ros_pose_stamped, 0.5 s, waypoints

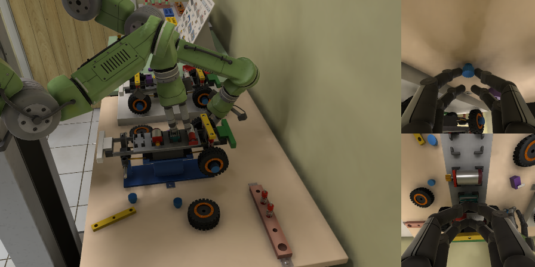R 351 -68 164, 17 0 -99, 0 100 0, 0, tips 19 -4 144, 18 5 144, -18 5 146, -18 -4 146. L 457 121 30, -38 30 -87, -61 -79 -1, 20, tips 19 18 147, 18 -18 146, -18 -12 146, -18 13 146. Base. Camera 281 -809 670, 14 80 -58, 99 -17 0
right_pose: {position: {x: 0.3514, y: -0.0685, z: 0.1638}, orientation: {x: 0.000, y: 0.996, z: 0.001, w: 0.086}}
right_gripper: {position: 0.0000}
right_thumb: {thumb_x: 0.0188, thumb_y: -0.0035, thumb_z: 0.1439}
right_index: {index_x: 0.0184, index_y: 0.0053, index_z: 0.1443}
right_middle: {middle_x: -0.0184, middle_y: 0.0047, middle_z: 0.1457}
right_ring: {ring_x: -0.0184, ring_y: -0.0043, ring_z: 0.1457}
left_pose: {position: {x: 0.4573, y: 0.1209, z: 0.0298}, orientation: {x: -0.917, y: 0.311, z: 0.236, w: 0.083}}
left_gripper: {position: 0.0197}
left_thumb: {thumb_x: 0.0185, thumb_y: 0.0178, thumb_z: 0.1466}
left_index: {index_x: 0.0184, index_y: -0.0180, index_z: 0.1463}
left_middle: {middle_x: -0.0184, middle_y: -0.0125, middle_z: 0.1460}
left_ring: {ring_x: -0.0184, ring_y: 0.0134, ring_z: 0.1464}
base: {forward: 0.0000, left: 0.0000, turn_left: 0.000}

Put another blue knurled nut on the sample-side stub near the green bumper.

right_pose: {position: {x: 0.3501, y: -0.0698, z: 0.1545}, orientation: {x: 0.000, y: 0.996, z: -0.001, w: 0.087}}
right_thumb: {thumb_x: 0.0187, thumb_y: 0.0246, thumb_z: 0.1251}
right_index: {index_x: 0.0184, index_y: -0.0353, index_z: 0.1132}
right_middle: {middle_x: -0.0184, middle_y: -0.0372, middle_z: 0.1127}
right_ring: {ring_x: -0.0184, ring_y: 0.0376, ring_z: 0.1114}
left_pose: {position: {x: 0.4583, y: 0.1217, z: 0.0283}, orientation: {x: -0.917, y: 0.311, z: 0.237, w: 0.083}}
left_gripper: {position: 0.0013}
left_thumb: {thumb_x: 0.0185, thumb_y: 0.0000, thumb_z: 0.1384}
left_index: {index_x: 0.0184, index_y: 0.0064, index_z: 0.1352}
left_middle: {middle_x: -0.0184, middle_y: 0.0108, middle_z: 0.1339}
left_ring: {ring_x: -0.0184, ring_y: -0.0110, ring_z: 0.1342}
base: {forward: 0.0000, left: 0.0001, turn_left: 0.000}
